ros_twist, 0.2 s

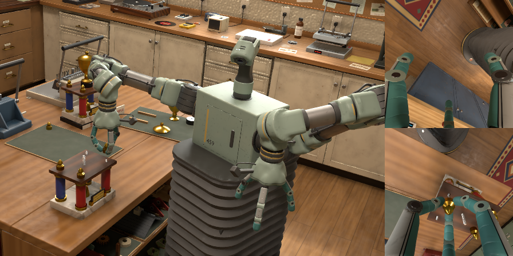R 358 -294 202, 0 0 -100, 98 22 0, 20, tips 0 -18 146, 15 9 146, -16 9 146. L 327 364 302, 0 0 -100, 0 -100 0, 142, tips 0 82 147, 71 -41 147, -71 -41 147. Base. Camera 1268 1001 1019, -65 -64 -41, -73 68 9

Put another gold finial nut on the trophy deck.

right_twist: {linear: {x: -0.006, y: -0.006, z: -0.061}, angular: {x: 0.00, y: 0.03, z: -0.30}}
right_gripper: {position: 0.005}
right_thumb: {thumb_x: 0.000, thumb_y: 0.000, thumb_z: 0.000}
right_index: {index_x: 0.000, index_y: 0.000, index_z: 0.000}
right_middle: {middle_x: 0.000, middle_y: 0.000, middle_z: 0.000}
left_twist: {linear: {x: 0.000, y: 0.000, z: 0.000}, angular: {x: 0.00, y: 0.00, z: 0.00}}
left_gripper: {position: 0.142}
left_thumb: {thumb_x: 0.000, thumb_y: 0.000, thumb_z: 0.000}
left_index: {index_x: 0.000, index_y: 0.000, index_z: 0.000}
left_middle: {middle_x: 0.000, middle_y: 0.000, middle_z: 0.000}
cmd_vel: {linear: {x: 0.000, y: 0.000}, angular: {z: 0.00}}
